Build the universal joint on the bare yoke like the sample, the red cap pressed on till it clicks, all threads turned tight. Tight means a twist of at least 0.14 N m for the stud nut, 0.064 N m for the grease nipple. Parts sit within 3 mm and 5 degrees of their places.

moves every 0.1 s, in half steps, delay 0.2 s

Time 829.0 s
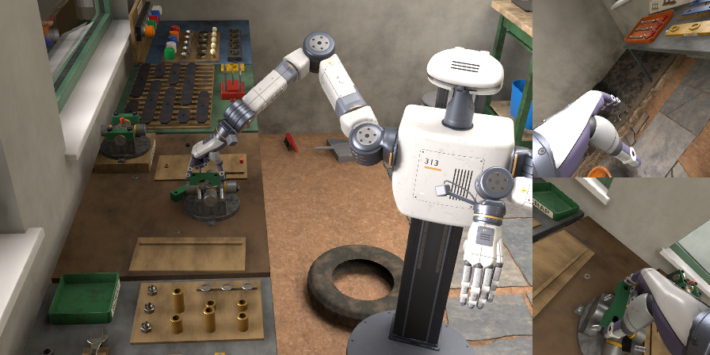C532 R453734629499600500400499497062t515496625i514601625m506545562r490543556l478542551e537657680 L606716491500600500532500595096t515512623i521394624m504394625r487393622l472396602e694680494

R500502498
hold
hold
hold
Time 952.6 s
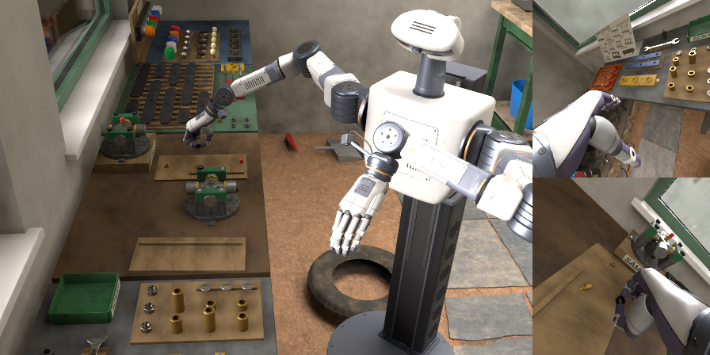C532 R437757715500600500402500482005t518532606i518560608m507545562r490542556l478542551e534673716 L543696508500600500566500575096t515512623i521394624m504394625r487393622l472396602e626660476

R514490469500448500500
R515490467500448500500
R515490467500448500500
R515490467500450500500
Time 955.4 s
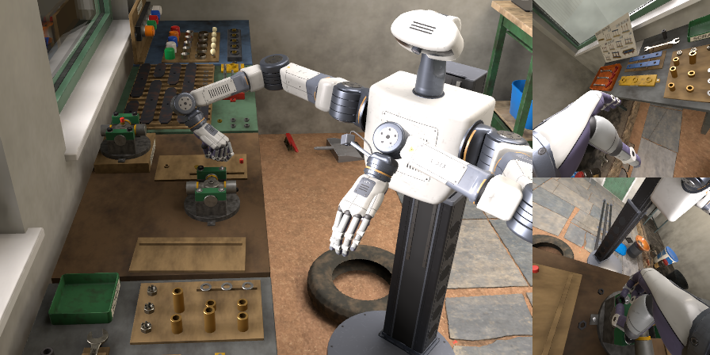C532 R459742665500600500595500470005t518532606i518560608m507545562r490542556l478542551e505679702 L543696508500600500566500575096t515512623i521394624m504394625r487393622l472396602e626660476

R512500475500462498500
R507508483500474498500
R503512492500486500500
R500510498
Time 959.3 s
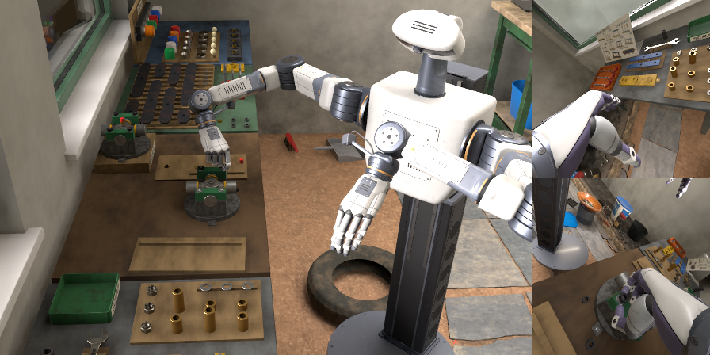C532 R459745660500600500549499413011t517530606i518567609m507545562r490542556l478542551e516682708 L544696508500600500566500575096t515512623i521394624m504394625r487393622l472396602e626660476

R557498520i500501500m500499506r500498506l501498505e556512526
R537498541498502500500m500500506l500499504
R509500541t508503498m500499505l500499502
R467500510500502500500t506503498r500500502l500500502
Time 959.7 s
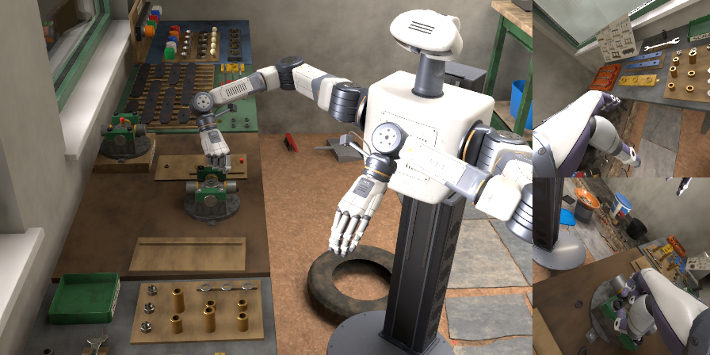C532 R462746657499600500547501412010t509528608i518562608m507544566r490541559l478541552e520683710 L543696508500600500566500575096t515512623i521394624m504394625r487393622l472396602e625660476

R444500478t502501499m499499503r500500502l501499503
R463502459r500500502l501499504
R499504462500502500500t499499501i500496499m500500502r500500502l500500502
R541500489500502500500t499499501l500500501
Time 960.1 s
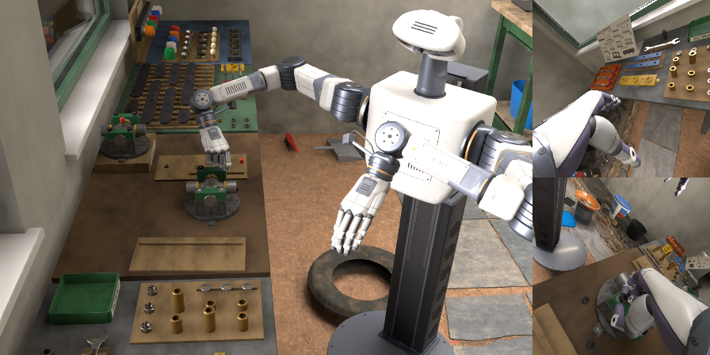C532 R459745660500600500547500412009t519532606i518566609m506543571r490540563l478540556e517683709 L544696508500600500566500575096t515512623i521394624m504394625r487393622l472396602e626660476

R558496523500504502500r500500501l500500501
R537498541m500500501r500500501
R509500541t508503498e514510505
R467500512t506503498
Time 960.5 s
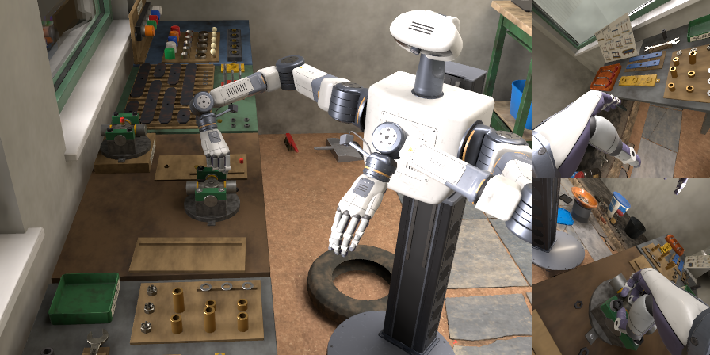C532 R462746657499600500545500411010t509528608i518563608m506543573r490540565l478539559e520683710 L543696508500600500566500575096t515512623i521394624m504394625r487393622l472396602e626660476

R445500482500502500500t502501499
R461502459t500500499
R497504462t499500500
R539502489500502500500
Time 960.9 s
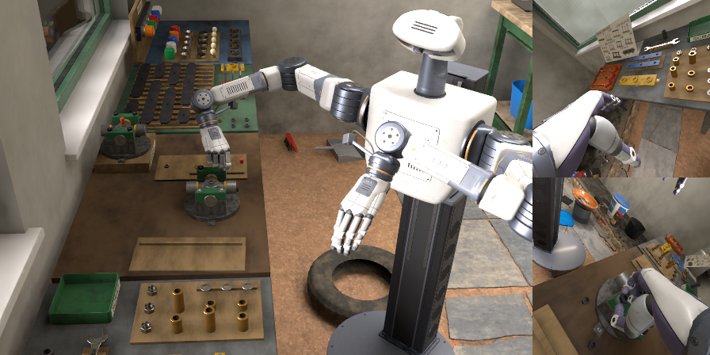C532 R459745660500600500545500411009t519531606i518566609m506543574r490540566l478539559e518683709 L544696508500600500566500575096t515512623i521394624m504394625r487393622l472396602e626660476

R559498521
R539496539500502500500t502501500
R511500539500502498500
R467498512t504503499
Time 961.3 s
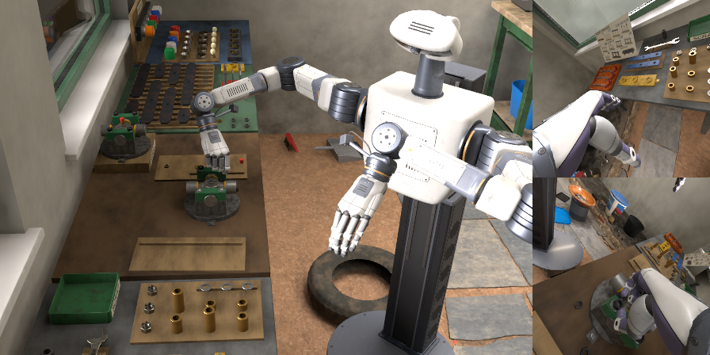C532 R462746658499600500544500410010t510528608i518563608m506543574r490540566l478539559e521683711 L543696508500600500566500575096t515512623i521394624m504394625r487393622l472396602e625660476

R443500482500502500500t501501500
R461502461
R497504464e492504495
R539500489500502500500e533512515
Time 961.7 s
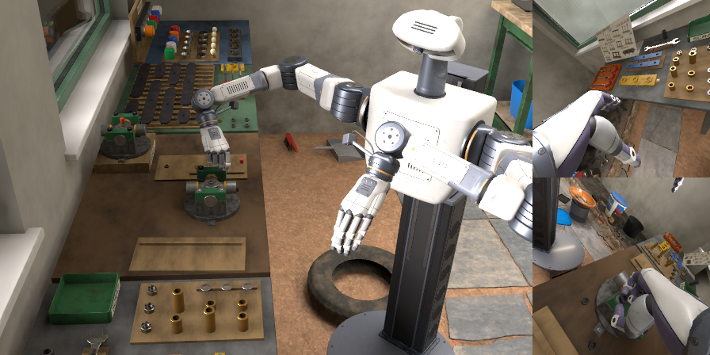C532 R459745660500600500543500410009t518531607i518566609m506543574r490540566l478539559e518683709 L544696508500600500566500575096t515512623i521394624m504394625r487393622l472396602e626660476

R559496519
R539498537500502500500
R511500539500502498500t508503498
R469500512t505503498
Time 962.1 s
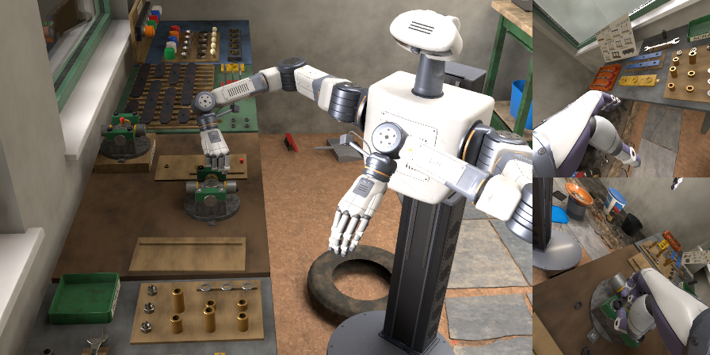C532 R462746658499600500541500409010t510528608i518563608m506543574r490540566l478539559e521684711 L543696508500600500566500575096t515512623i521394624m504394625r487393622l472396602e626660476

R443500482t501501499
R459502463500502500500
R495504463t499499500
R539500487500502500500
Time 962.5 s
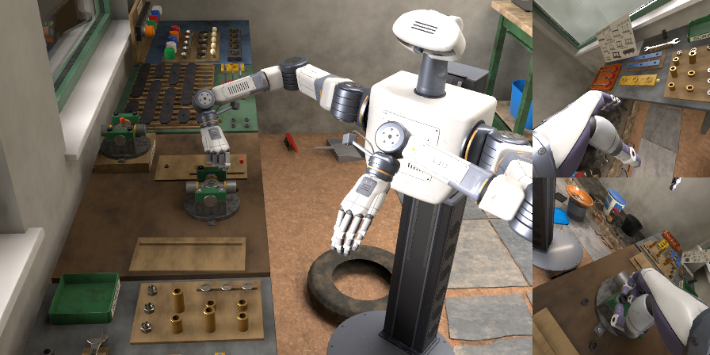C532 R459745660500600500541500409008t519532606i518566609m506543574r490540566l478539559e519683710 L544696508500600500566500575096t515512623i521394624m504394625r487393622l472396602e626660476

R561496517
R541498537500502500500
R513500539
R469498514t505503499
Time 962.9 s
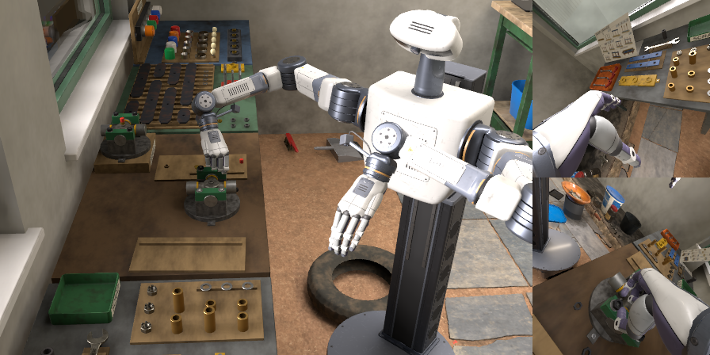C532 R462746657499600500539500408010t510528608i518563608m506543574r490540566l478539559e522683711 L543696508500600500566500575096t515512623i521394624m504394625r487393622l472396602e626660476

R443500484500502500500t501501500e452502478
R459504465i500500499
R495504463t499500500i500497499
R539500485500502500500
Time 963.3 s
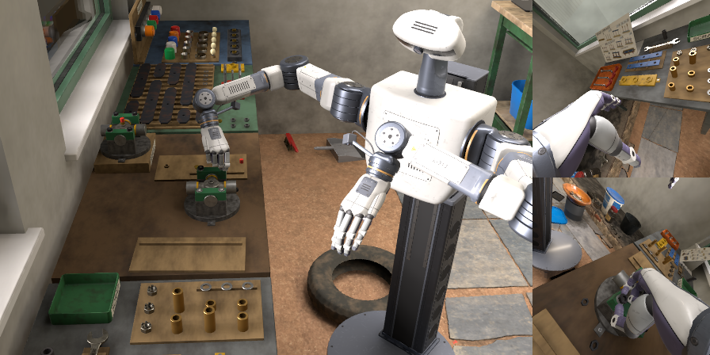C532 R459745660500600500539500408009t518531606i518566609m506543574r490540566l478539559e519683710 L544696508500600500566500575096t515512623i521394624m504394625r487393622l472396602e626660476

R559496515
R538500533500502500500
R510504533500502498500
R487502509t507504498
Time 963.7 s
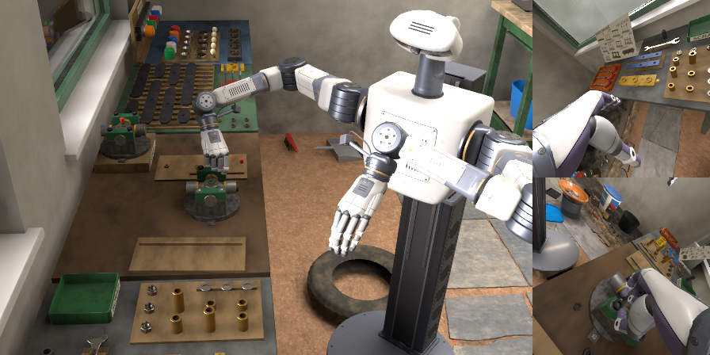C532 R462746657499600500537500407010t509528608i518563608m506543574r490540566l478539559e522683711 L543696508500600500566500575096t515512623i521394624m504394625r487393622l472396602e625660476

R481500487t502501500
R485502485
Rt499499500
Rt498500500
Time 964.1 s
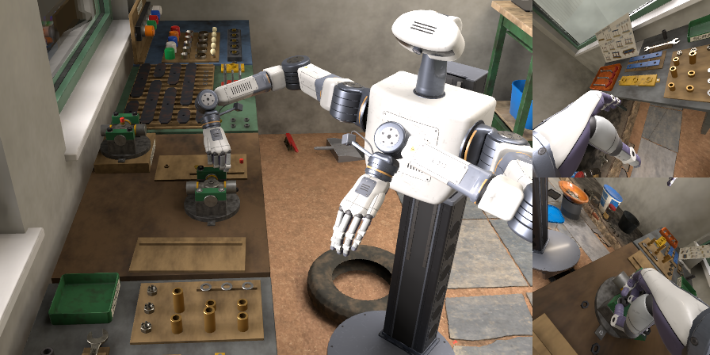C532 R462746660500600500536500407007t519531606i518563608m506543574r490540566l478539559e522683711 L544696508500600500566500575096t515512623i521394624m504394625r487393622l472396602e626660476

hold
R502500500
R509500515
R512498525
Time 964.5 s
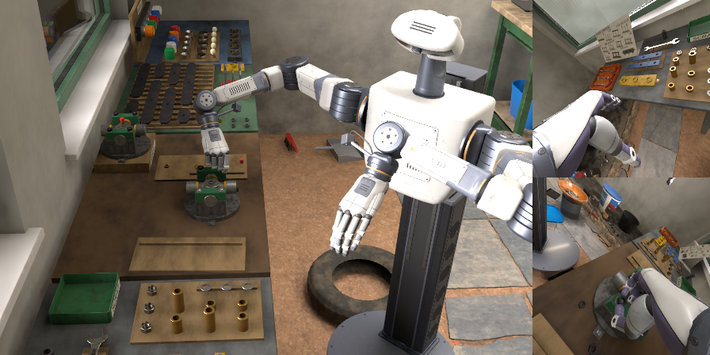C532 R461746659500600500536500407008t517530607i518563608m506543574r490540566l478539559e521683711 L544696508500600500566500575096t515512623i521394624m504394625r487393622l472396602e626660476

R485498511e492508495
R455498488
R462500469500502500500i501495498
R495504463i501495498
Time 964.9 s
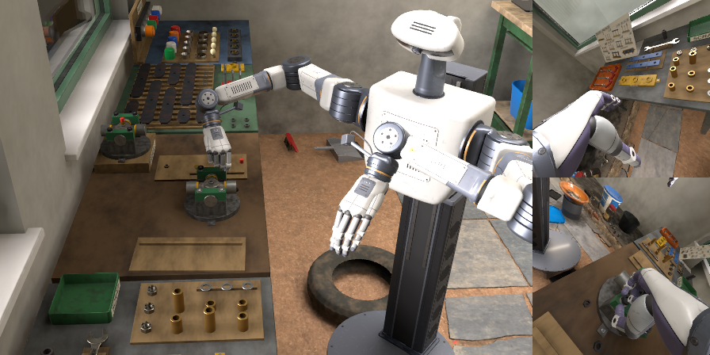C532 R462746662500600500537500407009t517531606i517567609m506543574r490540566l478539559e522684711 L544696508500600500566500575096t515512623i521394624m504394625r487393622l472396602e626660476

R537500483i500499499
R559498515t501500500
R539498535i500501500
R513500539
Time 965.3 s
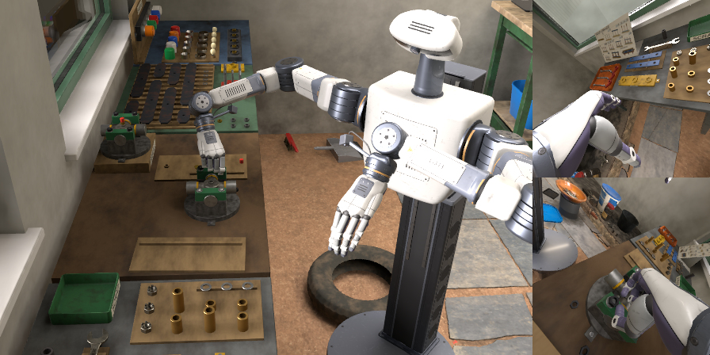C532 R460746656500600500536500407008t515530607i518562607m506543574r490540566l478539559e520684710 L543696508500600500566500575096t515512623i521394624m504394625r487393622l472396602e625660476

R469500514t506502498
R443500484t501501499
R457500463t499500500
R493502463i500496499
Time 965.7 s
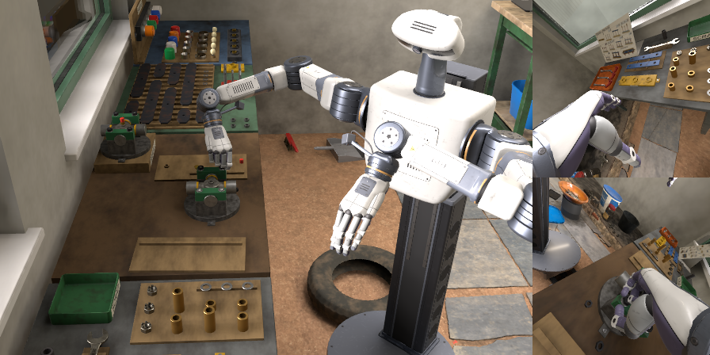C532 R462746662501600500536499407008t518531606i518564608m506543574r490540566l478539559e523684711 L544696508500600500566500575096t515512623i521394624m504394625r487393622l472396602e626660476

R539500487i500499500
R561498515e556508524
R539498535t502501500e545512517
R513500539
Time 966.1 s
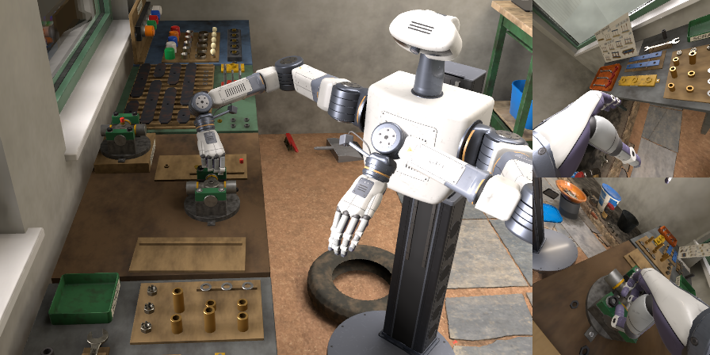C532 R460746656500600500536500407008t516530606i518563608m506543574r490540566l478539559e520683710 L543696508500600500566500575096t515512623i521394624m504394625r487393622l472396602e625660476

R469500514t506502499
R443500486t501501499
R455500462
R491504461t499500500
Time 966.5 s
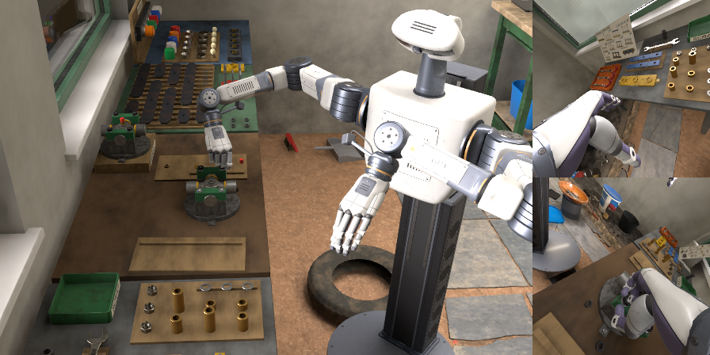C532 R463746662501600500536499407008t518531607i518564608m506543574r490540566l478539559e523684711 L544696508500600500566500575096t515512623i521394624m504394625r487393622l472396602e626660476

R537502485
R561498517
R541496537
R511500537
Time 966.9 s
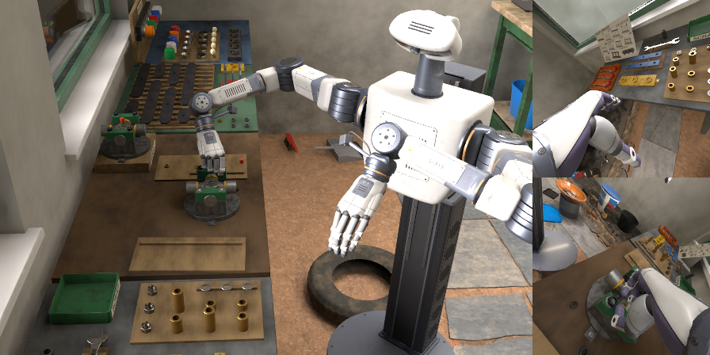C532 R459746656500600500536500407008t516530606i518563608m506543574r490540566l478539559e519683710 L543696508500600500566500575096t515512623i521394624m504394625r487393622l472396602e625660476

R467500513t504503499
R443500486t501501500
R455502464
R493504461i500496498e487504493
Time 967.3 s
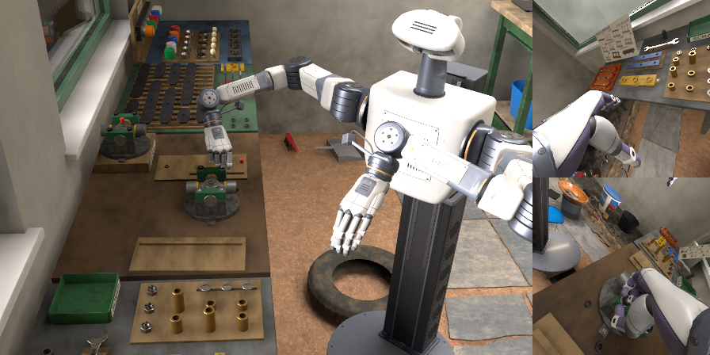C532 R463746662501600500536499407008t518531606i518565608m506543574r490540566l478539559e523683711 L544696508500600500566500575096t515512623i521394624m504394625r487393622l472396602e626660476

R537500485i500499500e529512512
R559496515
R541498537
R515500541
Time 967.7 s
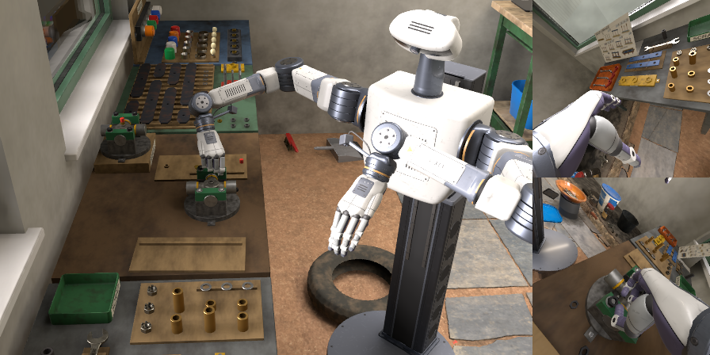C532 R459746656500600500536500407008t516530607i518563608m506543574r490540566l478539559e520684710 L543696508500600500566500575096t515512623i521394624m504394625r487393622l472396602e625660476

R471500514t506503498
R443500486t501500499
R455502464
R493504463i500496498
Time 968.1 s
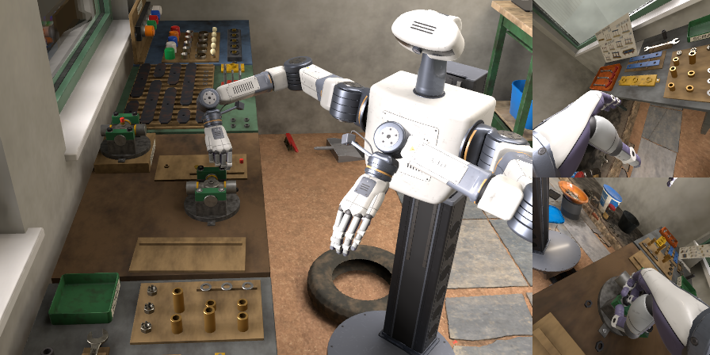C532 R463746662501600500536499407008t518531607i518564608m506543574r490540566l478539559e523684711 L544696508500600500566500575096t515512623i521394624m504394625r487393622l472396602e626660476

R537500485
R561496515
R541498535t501501500
R513500539t508503499
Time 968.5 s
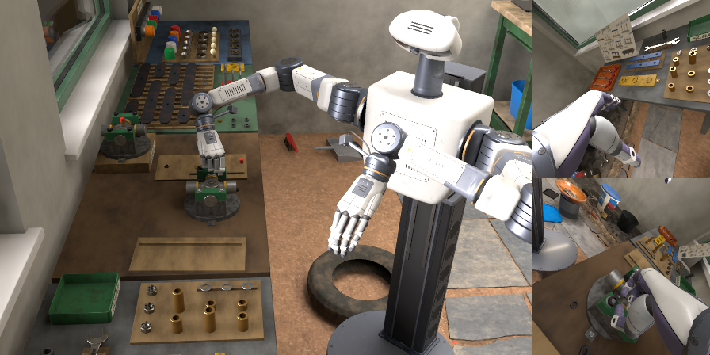C532 R459746656500600500536500407008t516530606i518563608m506543574r490540566l478539559e520683710 L543696508500600500566500575096t515512623i521394624m504394625r487393622l472396602e625660476

R467500513
R441500485t501501500e450500478
R453502464e459504481
R493504463t499500500
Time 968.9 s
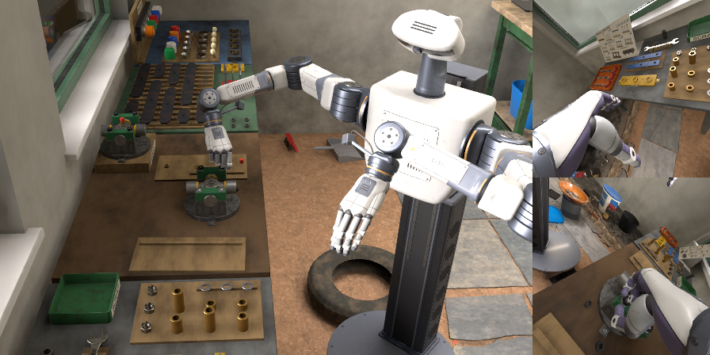C532 R463746662501600500536499407008t518531606i518565608m506543574r490540566l478539559e523683711 L544696508500600500566500575096t515512623i521394624m504394625r487393622l472396602e626660476

R539500485i500499500
R561496515
R538498533
R509504537t509501499
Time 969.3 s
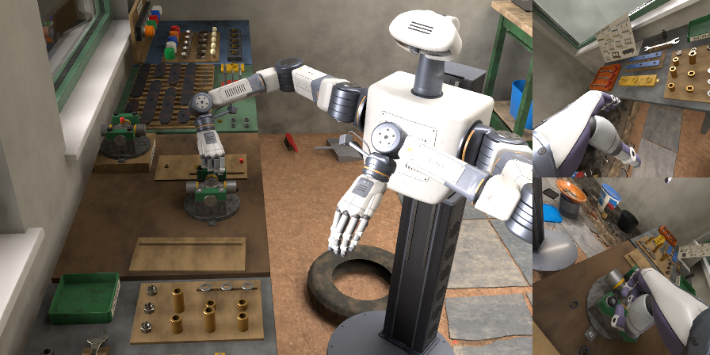C532 R459746656500600500536500407008t515531606i518563608m506543574r490540566l478539559e520684710 L543696508500600500566500575096t515512623i521394624m504394625r487393622l472396602e625660476

R493504512t510502498
R483500487t504501499
R485500483t501500500
R492502493
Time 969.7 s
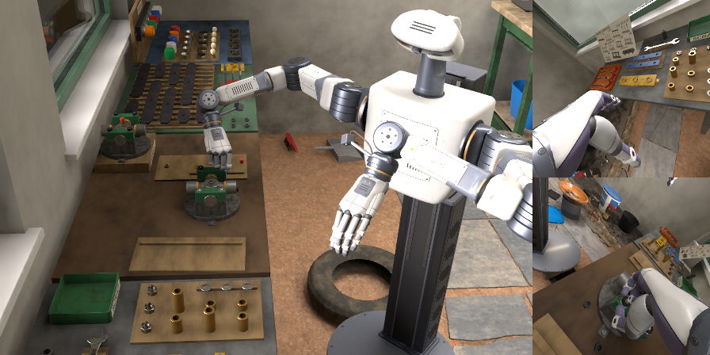C532 R463746661500600500536499407008t517531606i518564608m506543574r490540566l478539559e523684712 L544696508500600500566500575096t515512623i521394624m504394625r487393622l472396602e626660476

Rt498500501
hold
hold
hold
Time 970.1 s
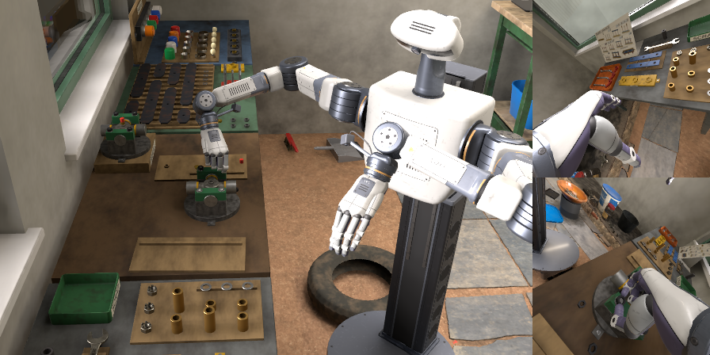C532 R461746659500600500536500407008t518531606i518563608m506543574r490540566l478539559e521684711 L543696508500600500566500575096t515512623i521394624m504394625r487393622l472396602e626660476

R498502498500484500500i501495500
R500504498500472500500
R498504500500478500500i500495500
Rt500504499i500496498
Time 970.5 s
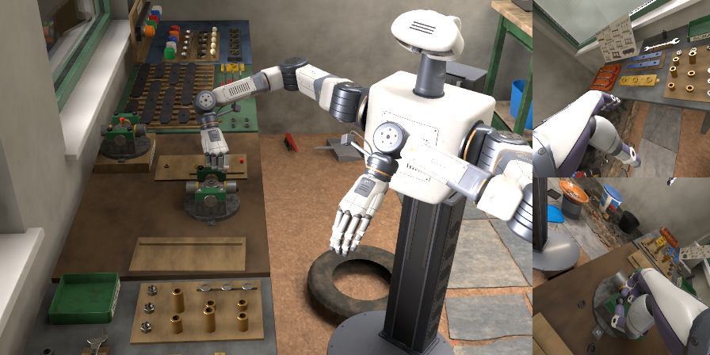C532 R461746659500600500540500408007t517530606i518562608m506543574r490540566l478539559e520683710 L543696508500600500566500575096t515512623i521394624m504394625r487393622l472396602e626660476

Rt501514494i502488492m500500498r500501498l501500498
R500502502500504500500t502522488i504481486m500500497r500500497
R500502502500522500500t503523486i505478484m500500497r500500497l501501497
R500502502502542500500t504524486m500500497r500500497e535510515
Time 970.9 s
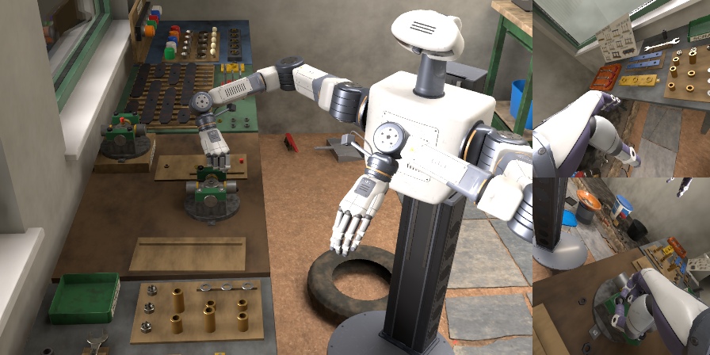C532 R461746659500600500549500413005t518532606i518560608m506543573r490540565l478539559e518683709 L544696508500600500566500575096t515512623i521394624m504394625r487393622l472396602e626660476

R500502502502554500500i505477483m500500497r500500497l501500498
R500502502500556500500m500500497r500500497l500500498
R498502500500556500500m500500497l500500498
R498502500500554500500m500500497r500501497l500500498
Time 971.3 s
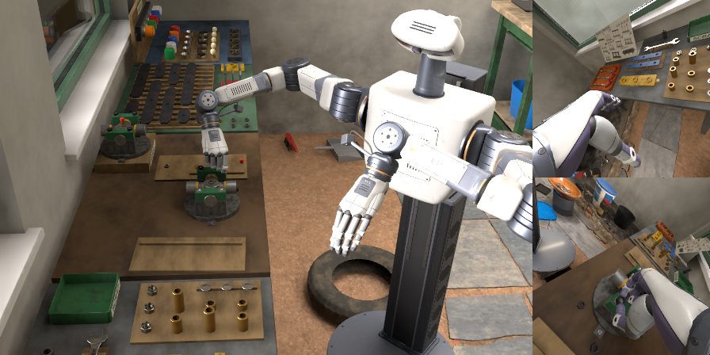C532 R461746659500600500525500403004t516533606i518560608m507543569r490540561l479540556e524684712 L544696508500600500566500575096t515512623i521394624m504394625r487393622l472396602e626660476

R500504500500554500500
R502502500500552500500i505478484m500501497r500501498l500501498
R502502498500534500500
hold
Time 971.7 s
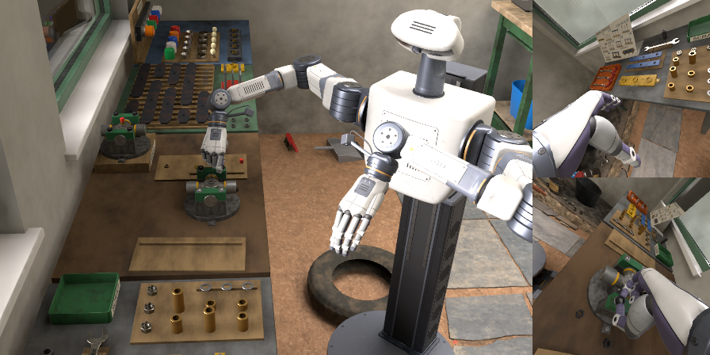C532 R460746660500600500486500401004t517533606i518559608m507543565r490541558l479540553e533683715 L543696508500600500566500575096t515512623i521394624m504394625r487393622l472396602e626660476

Rm500501499r500501499l500501499
hold
R500504498500502500500e504508500
R500504498500518500500
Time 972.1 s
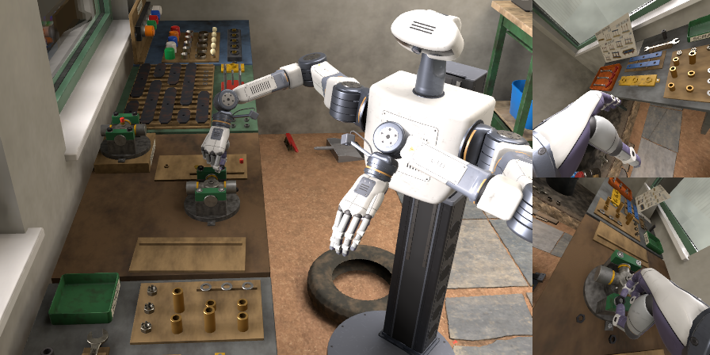C532 R460746660500600500471500404005t516533606i518559608m507545563r490542557l478541551e537682716 L543696508500600500566500575096t515512623i521394624m504394625r487393622l472396602e626660476

R500504498500536498500
R500504498500544498500
R500504498500546500500
R502504498500546500500
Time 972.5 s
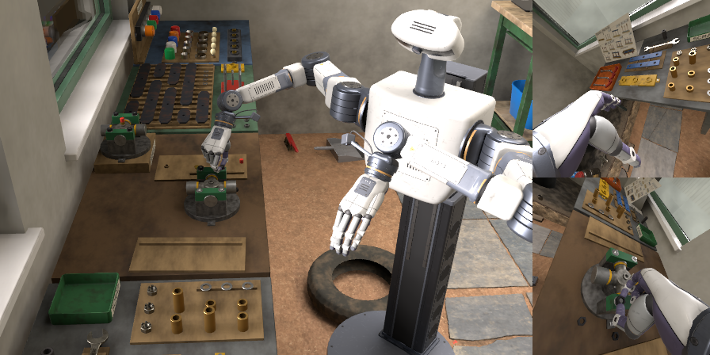C532 R461746660500600500455500410005t516533606i518560608m507545563r490542556l478542551e539682717 L544696508500600500566500575096t515512623i521394624m504394625r487393622l472396602e626660476

R500504496500542500500e514472503
R500502496500528500500
hold
hold
